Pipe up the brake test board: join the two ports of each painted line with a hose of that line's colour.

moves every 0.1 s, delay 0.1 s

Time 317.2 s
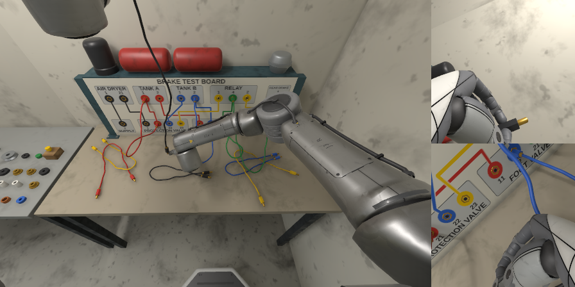C548 R450652375418547533555548569000t519547623i519558625m507548568r489546560e542564328 L454493370547478585585486449001t518461622i519438623m507451567r489453560e377491283 E499547

Rt501510495
Rt501510495
Rt501510496
Rt501510496
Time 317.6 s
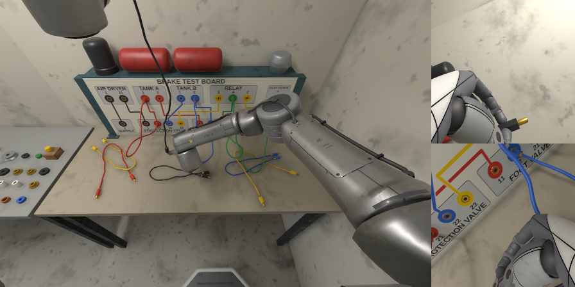C548 R450652375418547533555548569000t519547623i519558625m507548568r489546560e542564328 L454493370547478585585486449001t518461622i519438623m507451567r489453560e377491283 E499547

Rt501510496
Rt501510495
Rt501510495
Rt501510496
Rt501510496
Rt501510496
Rt501510495
Rt501510495
Rt501510496
Rt501510496
Rt501510496
Rt501510495
R502499499t501510496
R508495493t500506497i501494496m500500502r500500502
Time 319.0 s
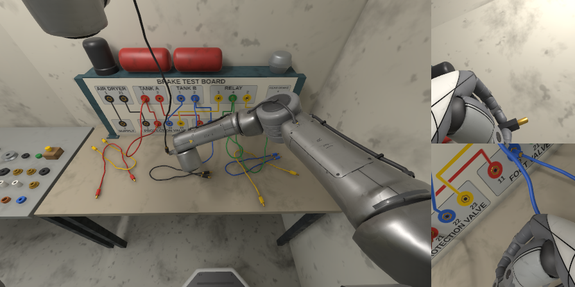C548 R450652375418547533555548569000t519547623i519558625m507548568r489546560e542564328 L454493370547478585585486449001t518461622i519438623m507451567r489453560e377491283 E499547

R515490485t499495499i500503498m500499505r500499506
R527483476499501500500t498486499i499511499m499499510r500497510
R537478470499501499500t498485500i499512500m500499506
R543475469498504497500m500500503r500499505e531475505
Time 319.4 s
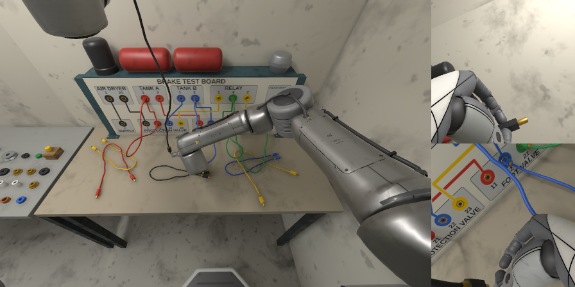C548 R460646366419548533556548568005t517535622i519567624m507547576r489543569e553559330 L455493370548478585585486449001t518461622i519438623m507451567r489453560e377491283 E499547

R545474472497507496500i499503500m500500503e526473503
R546474475496509495500m500500504e526471502
R548475477495509494500e527471501
R549474480495509494500 Lt502486494r500501500
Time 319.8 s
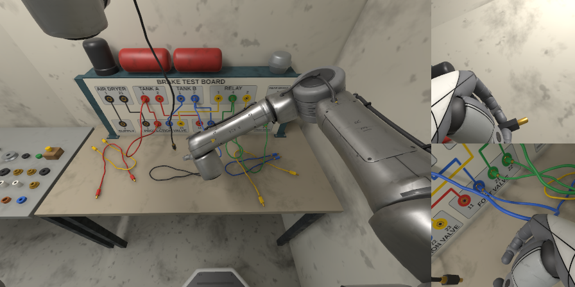C548 R478636356426555539566547558011t516531623i518571624m507547580r489544571e564547331 L454494370547478585585486449001t518461622i519438623m507451567r489453560e377491283 E499547

R550475482495510494500
R551474484495510495500
R552475486494510495500e534470492
R553475489494510495500e536469489
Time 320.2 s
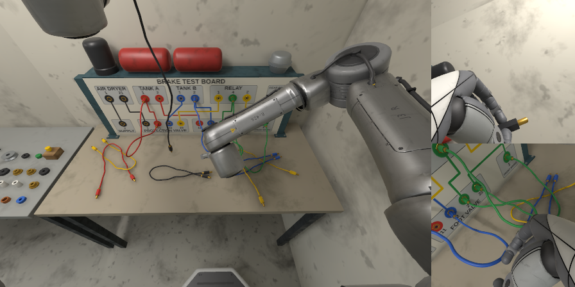C548 R497627350435562544576546547011t516531623i518571624m507547580r489544571e574538330 L454493370548478585585486449001t518461622i519438623m507451567r489454560e377491283 E499547

R553476491494510495500e537470486
R553477492493510495500
R554478494493511495500
R555479498492512495500
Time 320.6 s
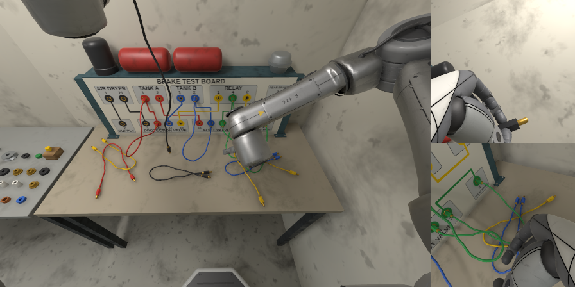C548 R519618346446570546584544531011t516531623i518571624m507547580r489544571e589526324 L454493370548478585585486449001t518461622i519438623m507451567r489454560e377491283 E499547

R555481500491513495500e539478475
R551485504490514495500e533482477
R546491508489515495500e526489481
R535500512492511497500e517498488 L500499499
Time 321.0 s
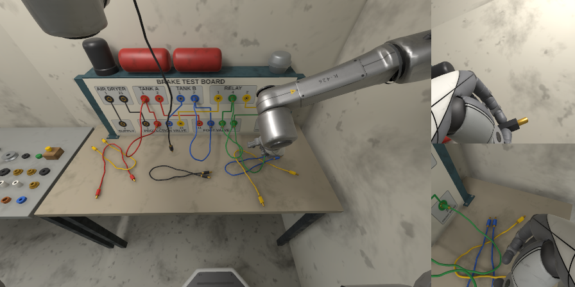C548 R543611347461581545591540506011t516531623i518571624m507547580r489544571e607516312 L454493370548478585585486449001t518461622i519438623m507451567r489454560e376491283 E499547

R523507513496506498500e510504495
R511507509
hold
hold
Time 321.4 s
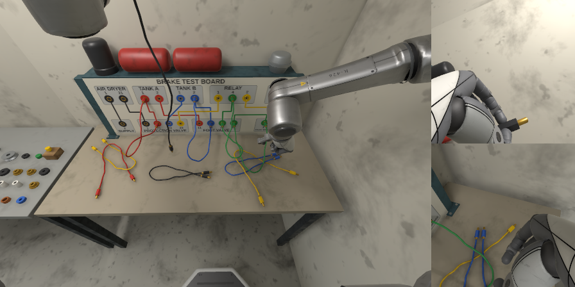C548 R549614351465583544592539500011t516531623i518571624m507547580r489544571e610517310 L454493370547478585585486449001t518461622i519438623m507451567r489454560e376491283 E499547

R500499498500500500500
hold
hold
Lt502486494
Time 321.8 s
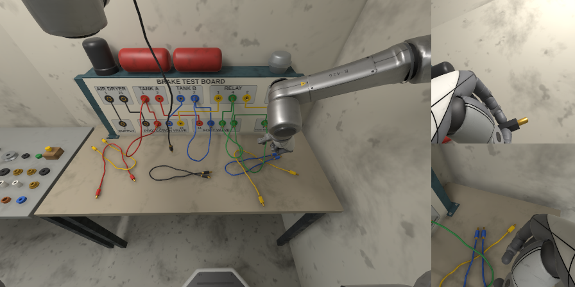C548 R549614351465583543592539500011t516531623i518571624m507547580r489544571e610517310 L454493370547478585585486449001t518461622i519438623m507451567r489454560e377491283 E499547

Lt502486494
L500499497t502486494
L500499492t502486494
L500499486t502486494
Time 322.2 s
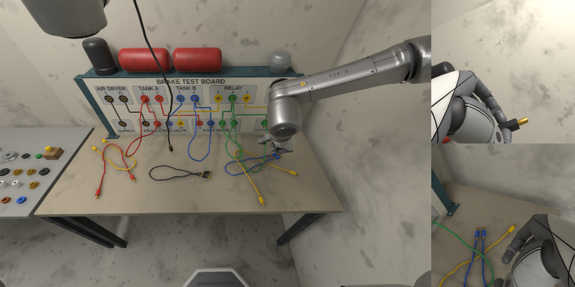C548 R549614351465583543592539500011t516531623i518571624m507547580r489544571e610517310 L454493369547478585585486449001t518461622i519438623m507451567r489454560e376491283 E499547

L501499478t502486494
L501499474t502486494
L500499476t502484493i503515492
L500499483t502481491i504518490
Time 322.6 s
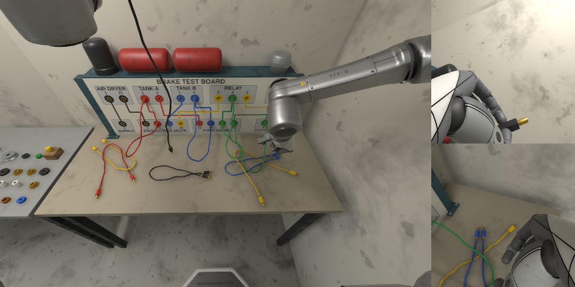C548 R549614351465583543592539500011t516531623i518571624m507547580r489544571e610517310 L454493360547478585585486449001t518461622i519438623m507451567r489454560e375490280 E499547

L501499491t502478490i504520488
Lt502483492i503516491
Lt501486494i502513493
Lt501486494
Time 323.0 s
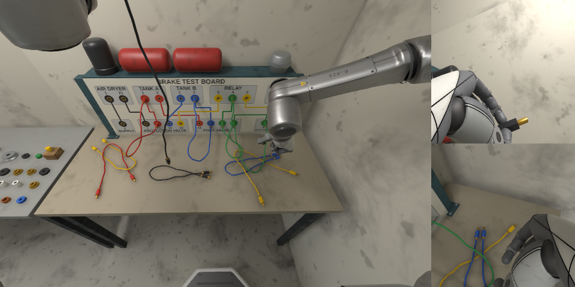C548 R549614351465583543592539500011t516531623i518571624m507547580r489544571e610517310 L454493358547478585585486449001t518461622i519438623m507451567r489454560e374490279 E499547

Lt502486494i503513493
Lt502486494
Lt501486494
Lt501486494 B500501500
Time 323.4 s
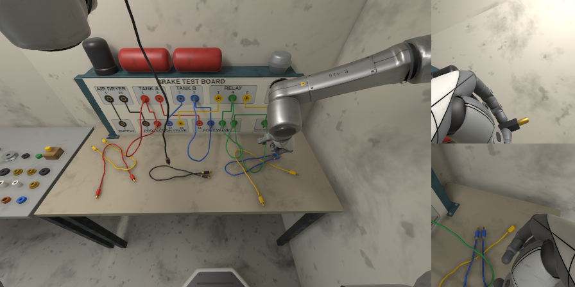C548 R549614351465583543592539500011t516531623i518571624m507547580r489544571e610517310 L454493358547478585585486449001t518461622i520438623m507451567r489454560e374490279 E499547

Lt501486494 B503508500
Lt501486494 B507521500
B512535499
B516546499
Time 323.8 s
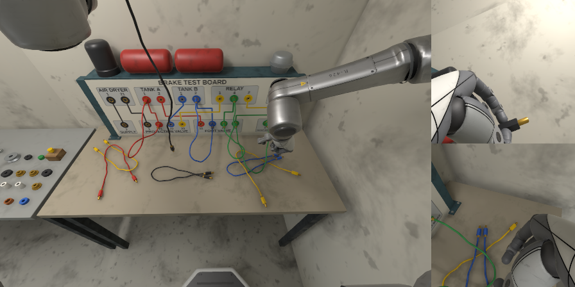C548 R548614351464583544592540500011t516531623i518571624m507547580r489544571e607517311 L454493358548478585585487449001t518461622i520438623m507451567r489454560e371490280 E499547

B519554499
B520560500
B520561499
B520558499
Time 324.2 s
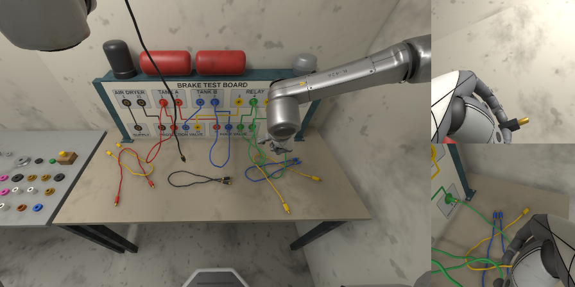C548 R549614351465583543592539500011t516531623i518571624m507547580r489544571e611517310 L454493358547478585585486449001t518461622i520438623m507451567r489454560e375490279 E499547

B518551499
B514542500
B510530500
B505516500
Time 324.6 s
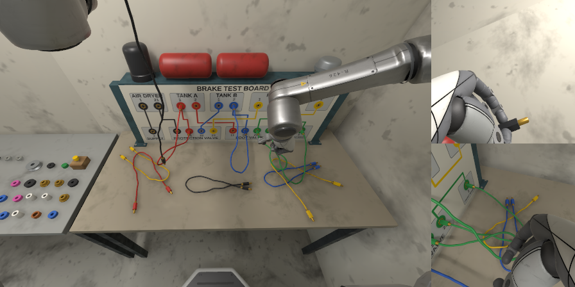C548 R550614351465583543592539499011t516531623i518571624m507547580r489544571e613517309 L454494358547478585585486449001t518461622i520438623m507451567r489454560e378490278 E499547

hold
hold
hold
hold
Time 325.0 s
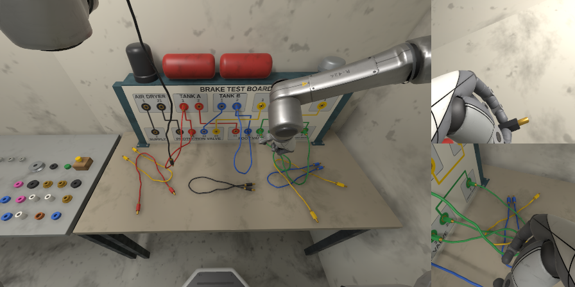C548 R550614351465583544592539499011t516531623i518571624m507547580r489544571e610517310 L455493358548478585585487449001t518461622i520438623m507451567r489454560e375489280 E499547

hold
hold
hold
hold
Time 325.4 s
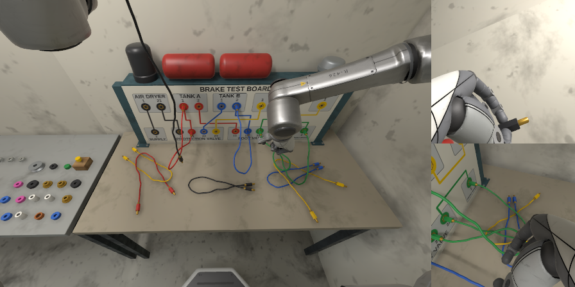C548 R549614351465583543592539499011t516531623i518571624m507547580r489544571e611517310 L454493358547478585585486449001t518461622i520438623m507451567r489454560e375490279 E499547

hold
hold
hold
hold
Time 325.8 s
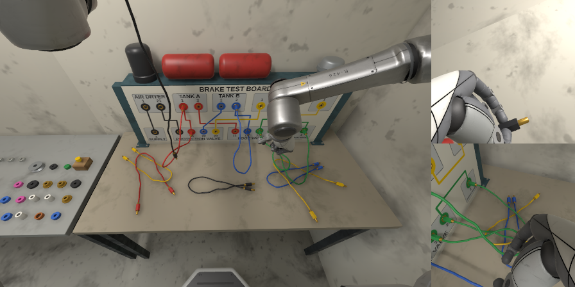C548 R549614351465583543592539500011t516531623i518571624m507547580r489544571e610517310 L454493358547478585585486449001t518461622i520438623m507451567r489454560e374490279 E499547

hold
hold
hold
hold
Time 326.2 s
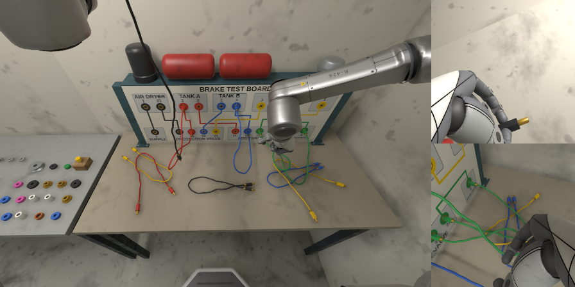C548 R549614351465583543592539500011t516531623i518571624m507547580r489544571e610517310 L454493358547478585585486449001t518461622i520438623m507451567r489454560e374490279 E499547

hold
hold
hold
hold
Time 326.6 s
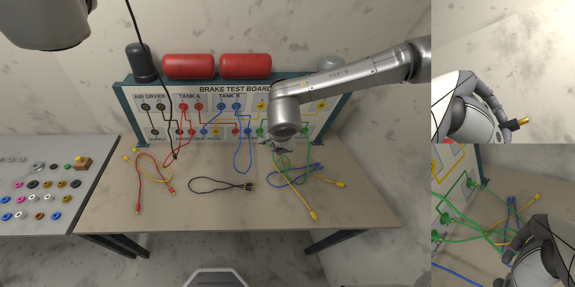C548 R549614351465583543592539500011t516531623i518571624m507547580r489544571e610517310 L454493358547478585585486449001t518461622i520438623m507451567r489454560e374490279 E499547

hold
hold
Lt504486494i501513493
hold
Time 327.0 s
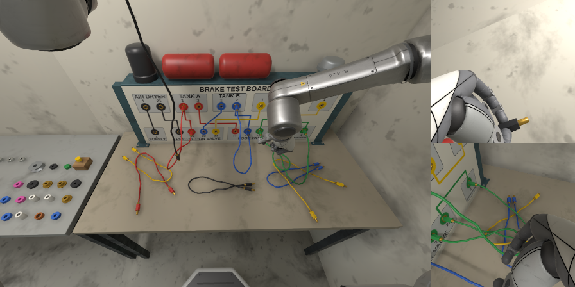C548 R549614351465583543592539500011t516531623i518571624m507547580r489544571e610517310 L454493358547478585585486449001t518461622i520438623m507451567r489454560e374490279 E499547

hold
Lt504486494
Lt504486494
Lt504486494
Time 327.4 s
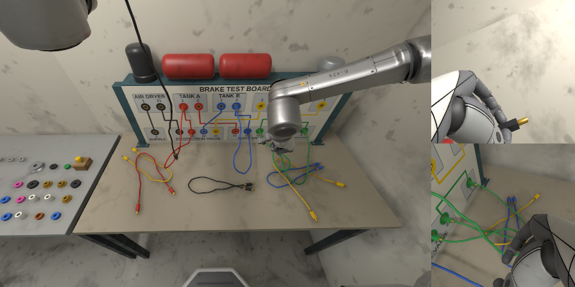C548 R549614351465583543592539500011t516531623i518571624m507547580r489544571e610517310 L454493358547478585585486449001t518462622i519438623m507451567r489454560e374490279 E499547

Lt504486494
Lt504486494
Lt504486494
Lt504486494
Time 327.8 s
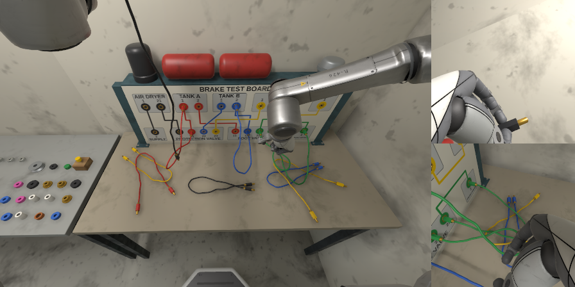C548 R549614351465583543592539500011t516531623i518571624m507547580r489544571e610517310 L454493358547478585585486449001t518462622i519438623m507451567r489454560e374490279 E499547

hold
hold
hold
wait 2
L489501494
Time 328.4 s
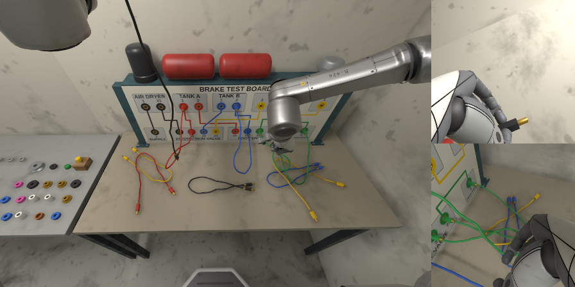C548 R549614351465583543592539500011t516531623i518571624m507547580r489544571e610517310 L454493358547478585585486449001t518462622i519438623m507451567r489454560e374490279 E499547

L477504490
L461509485496500501500
L452515482492500501500
L450523483488500501500t504484493i503514493
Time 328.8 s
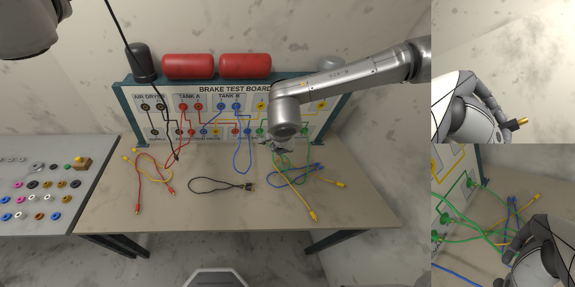C548 R549614351465583543592539500011t516531623i518571624m507547580r489544571e610517310 L443496354548482586585485450001t518462622i519438623m507451567r489454560e366494271 E499547

L455530486485500502500t505481491i504517490
L463538492483500502500t505478489i504520488
L470544496483500502500t505475487i505523486
L478548500483500502500t506472485i506525483
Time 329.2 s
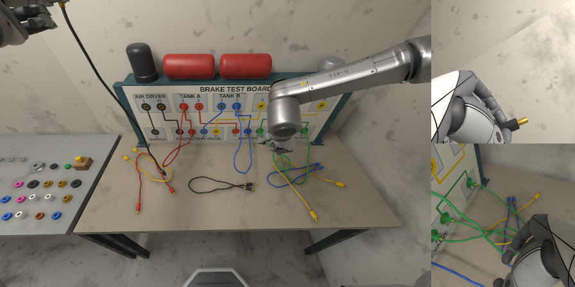C548 R549614351465583543592539500011t516531623i518571624m507547580r489544571e611517311 L424514351548504588586476454001t518461622i519438623m507451567r489454560e353508248 E499547

L484551503483500501500t506469483i507527481
L490554505484500501500t506469483
L495554507485500500500t506470483
L499554509486500500500t506470483e504497520
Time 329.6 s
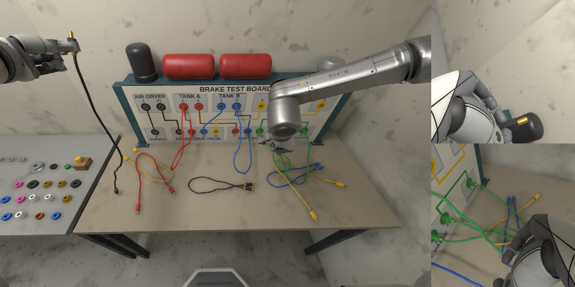C548 R549614351465583543592539500011t516531623i518571624m507547580r489544571e610517310 L419537353548524585586467461001t518461622i519438623m507451567r489454560e352511248 E499547

L502554511486500500500
L505553512487500500500
L507554513487500500500
L509553514487500499500
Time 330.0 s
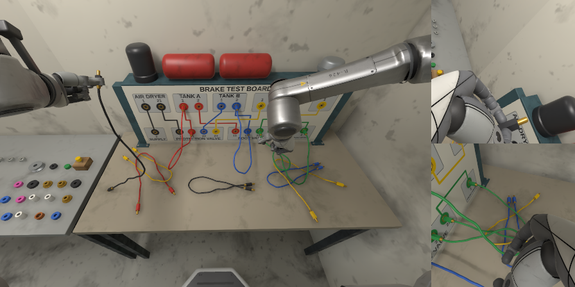C548 R549614351465583543592539500011t516531623i518571624m507547580r489544571e610517310 L420560358548539579586460467001t518461622i519438623m507451567r489454560e354510259 E499547

L510552515487500499500
L512552516487500499500e515505545
L513551516488500499500e518507546
L515550517488500499500e519511546
